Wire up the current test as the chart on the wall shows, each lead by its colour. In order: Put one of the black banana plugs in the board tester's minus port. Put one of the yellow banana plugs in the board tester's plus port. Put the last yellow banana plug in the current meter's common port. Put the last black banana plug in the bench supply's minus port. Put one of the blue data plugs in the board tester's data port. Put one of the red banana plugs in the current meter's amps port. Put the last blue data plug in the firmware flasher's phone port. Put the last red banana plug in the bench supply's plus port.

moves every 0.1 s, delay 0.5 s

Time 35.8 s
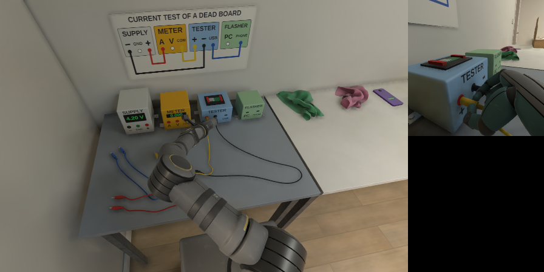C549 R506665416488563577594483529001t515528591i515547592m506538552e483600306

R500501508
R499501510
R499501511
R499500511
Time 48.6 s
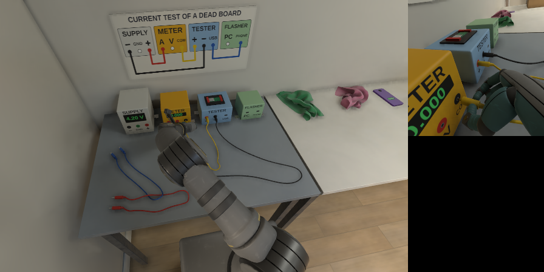C549 R481666411474564572597517519003t515527590i516547591m506538553e490589309

R500499507
R499499508499500500500i505479483
R499500510
R499500511
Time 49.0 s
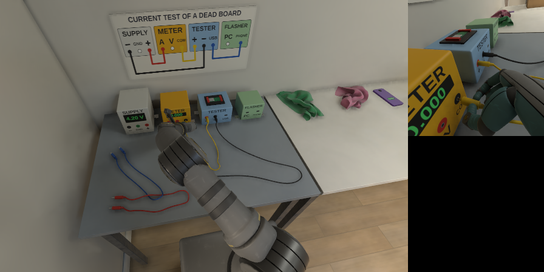C549 R481665411474565571597517519002t515528590i516547591m506537554e491589310

R499500510
R499499510
hold
hold
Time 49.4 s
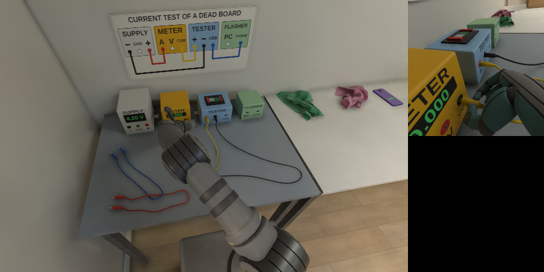C549 R481665412475566571597517519002t515528590i515547592m506537553e492589312

R500499508
hold
hold
hold
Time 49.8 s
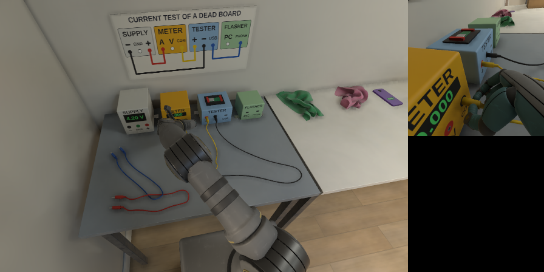C549 R481665414475567570597517518001t514528590i515547592m506537553e493591313

R501499505
R501499503
R501499501
R502500499
R502500499
R502500499
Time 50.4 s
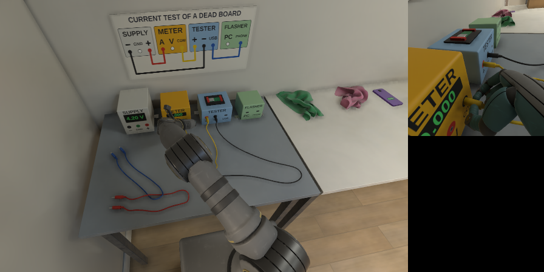C549 R481665415475567570597517518001t512529590i515547592m506537553e493591314

hold
R501499500
hold
Rt503519489i504482486
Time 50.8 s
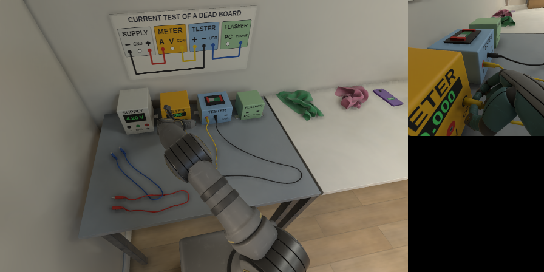C549 R481665414475567570597517518001t513529590i515547592m506537553e493590312

Rt502510495i502490494
Rt501500500i500499500
Rt500499500i500501500
Rt500498500i500502500
Rt500498500i500502500
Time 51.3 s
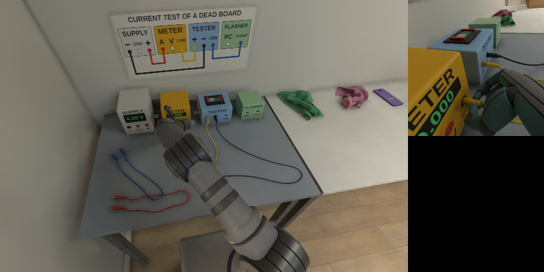C549 R481665413475567570597517519001t513529590i515547592m506537553e493590312

Rt500497500i499503500
Rt500492501i499508499m500499504
R501499500t501494501m500499506
Rt501498500m500499506
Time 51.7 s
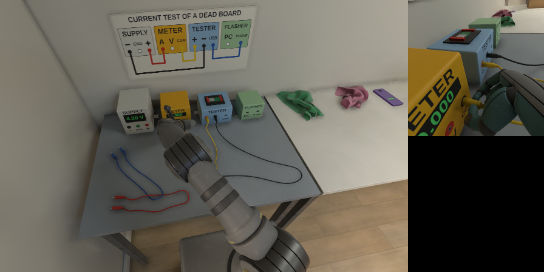C549 R481665413475567570597517519004t513527590i515549593m506537553e493590312

Rm500500505
Rm499500505
Rm499500503
R501500501m499501504
R501500501
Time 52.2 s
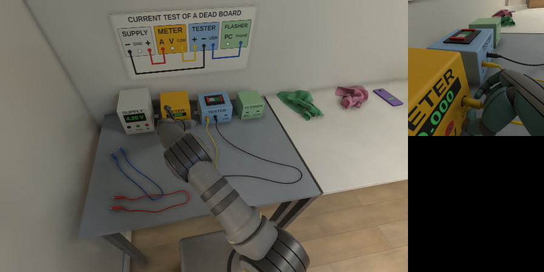C549 R481665413475567570597517519013t513520591i514556592m506536557e493590312

R501496500m500501503
R502491499i500499500
R504483494
R507475486m500500499e500474484
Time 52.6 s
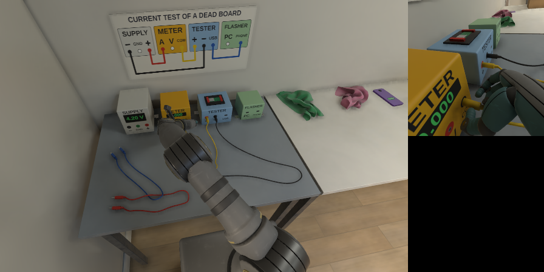C549 R481665413475567570597517519013t514521590i514557592m505536561e493590312

R509471478e499468478
R509471474
R507477478
R505486486
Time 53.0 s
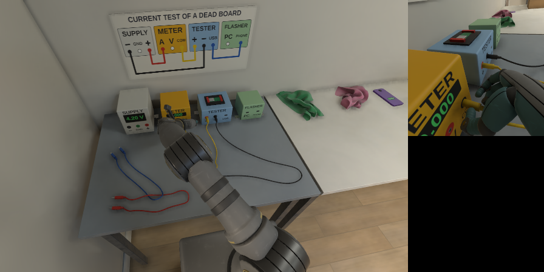C549 R481664413475567570597517519013t514522590i514558592m505537564e493589312

hold
hold
hold
hold
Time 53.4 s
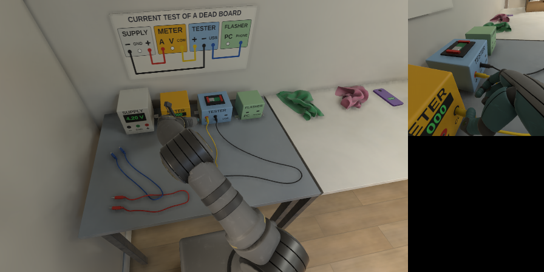C549 R483655408474566570597517519012t514522590i514557592m505537563e493579306

R504496496501494499500
R507494492502488499500
R509494488502485499500
R508496486502484499500
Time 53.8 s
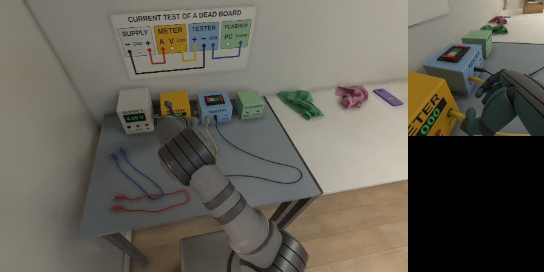C549 R484652404475567570597517519012t514522590i514557592m505537563e494575303

R508499486502485499500
R509502486502485499500
R510506486502485499500
R513508480500485498500e437564447
R511502475501484498500
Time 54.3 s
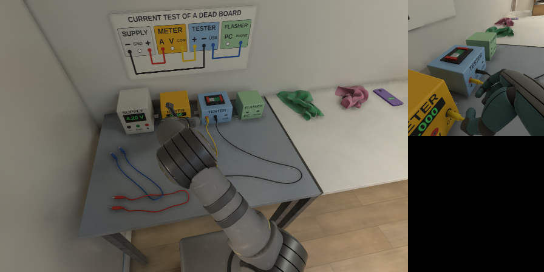C549 R486650401467566568594516531012t514522590i514557592m505537563e494571298

R509494473504481500500
R507493474506479501500
R510501467507474501500
R516510454507469500500
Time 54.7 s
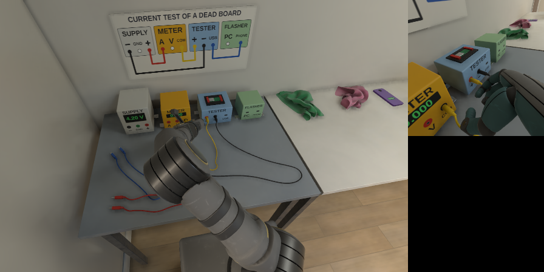C549 R488652397456565563587513547012t514522590i514557592m505537563e482578287

R518512451507468500500
R516510459506473500500
R514510470503481500500
R510510477502485501500e507439535
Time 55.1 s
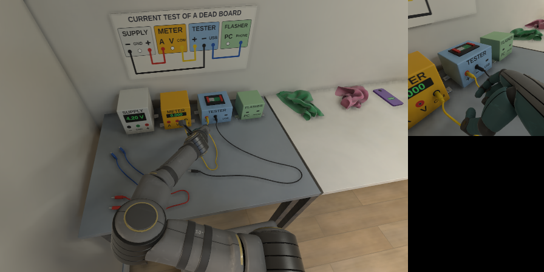C549 R492653387445564554576511564012t514522590i514557592m505537563e470603273

R507509480502487501500e511419542
R505506482502487502500e514425543
R505506482503487500500e513464532
R508511477503483500500e511492534
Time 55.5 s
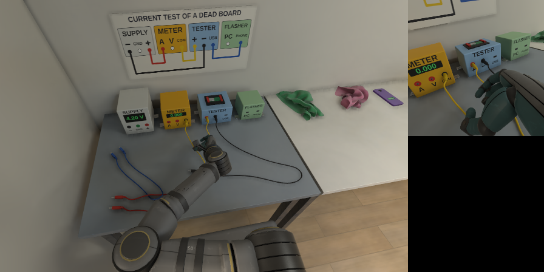C549 R496656372430561538552506586012t514522590i514557592m505537563e470617270

R510517471503478501500e513505543
R511520471503480502500e515509544
R509518478502485502500e514508536
R505513487e510505522
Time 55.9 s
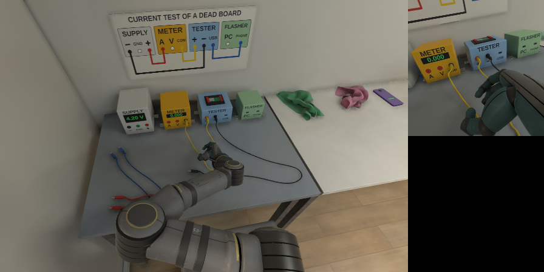C549 R498659365425559529539504592012t514522590i514557592m505537563e473597282

hold
R501503498
hold
hold
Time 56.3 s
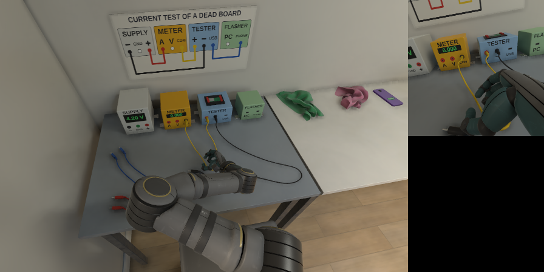C549 R501665356420558515519500598012t514522590i514557592m505537563e477599295

hold
R494501501500498500500e502493501
R487503502500497500500e505486502
R479509503500495500500e505484503
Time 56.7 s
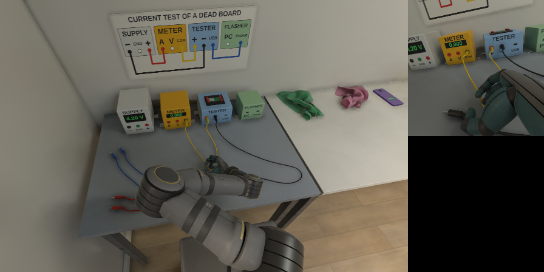C549 R502667353419557511514500599012t514522590i514557592m505537563e478599297

R476514504499495500500e507486505
R480518503499496499500e509490509
R486519502t500503500i500497500e510493512
R492516501500499500500t501505500i501495500e508495512
R496512501i501495500e508498511
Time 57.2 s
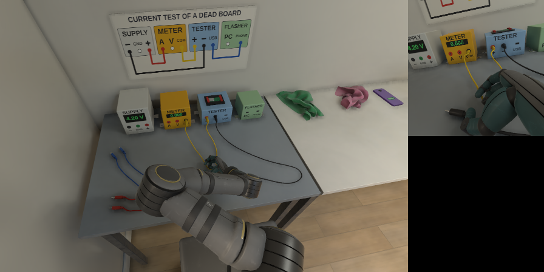C549 R499668354419557510512500599012t514522590i514557592m505537563e479596298

Ri501495500e505499507
Rt500502500i500495500
Rt499500500i500495500
Rt499496500i500495500
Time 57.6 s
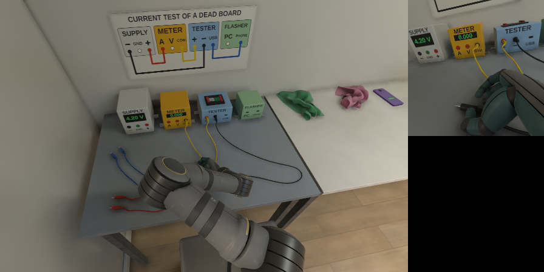C549 R493673354419558506508500600011t514523590i514555592m505537563e482593301

Rt500499500i500498499
Rt501504498i501496497m500500499
Rt501509497i501494496m500500497
Rt501506498i501495498
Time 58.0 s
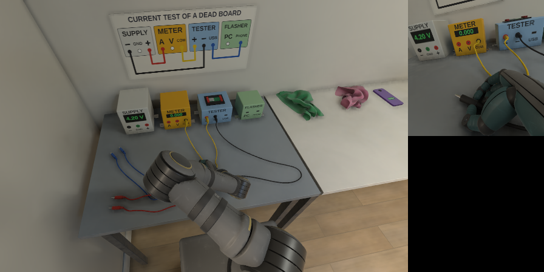C549 R492676354418557506507500600004t515527591i515549592m505537563e483593303

Rt501510496i502492496m500500497
Rt502516492i503486491m500500497e504496503
R501498500t502518490i503483488e507492505
R501495500t502519490m500500497e509487505
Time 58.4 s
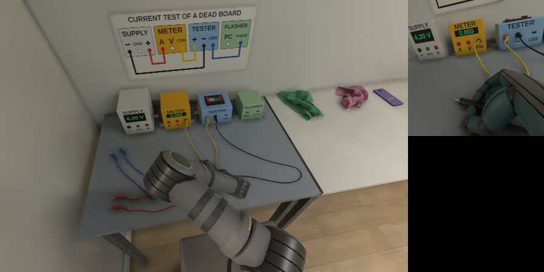C549 R492676354418558506507500600003t515526590i516547591m505537562e483593303

R501490500t502516492i503485490e507484501
R500482500t501512495i502488493m500500498
R501474501t502512494m501500498
R500465500m501500498
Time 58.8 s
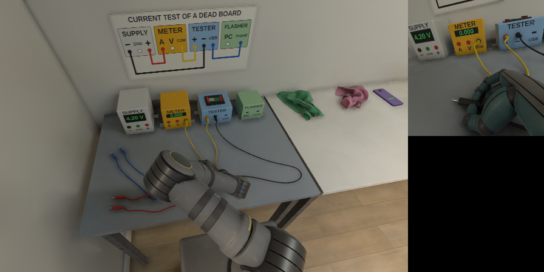C549 R492676354418558506507500600002t515527590i517547592m505537559e483593303

R500463501m500500498
R501466500
R501475500
hold
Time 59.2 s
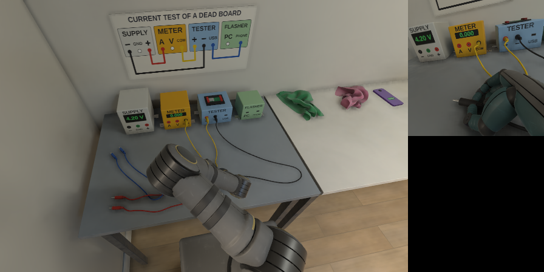C549 R492672354418558506507500600001t514528591i516546592m505537556e486586303

hold
hold
hold
B500501500
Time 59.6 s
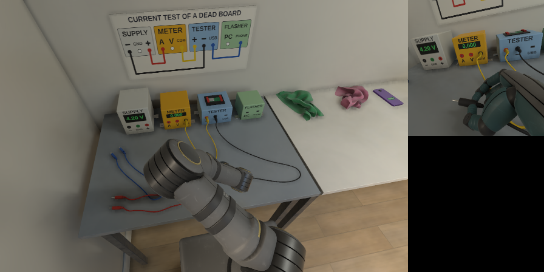C549 R492662354418558506508500600001t514528591i516546593m505537554e488578298

B502508500
B507521500
R498500501 B512535500
B515547500
B517554500
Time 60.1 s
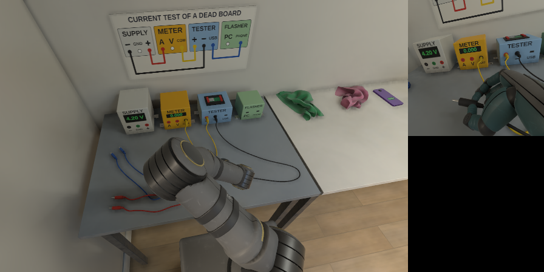C549 R492659354418558506507500600001t514528591i516546593m505537553e489575296

B518555500
B517552500
B515544500
B511533500
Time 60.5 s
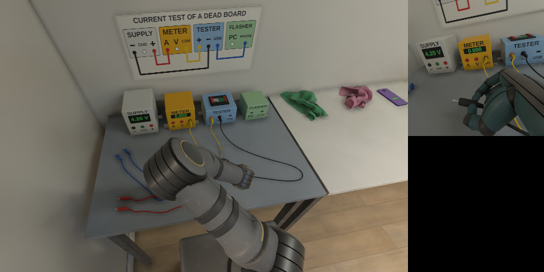C549 R492659354418557506507500600001t514528591i516546593m505537553e485575296

B506518500
hold
hold
hold
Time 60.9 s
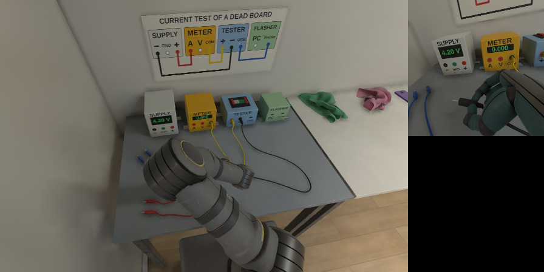C549 R492659354418558506507500600001t514528591i516546593m505537553e487574296

hold
hold
hold
hold
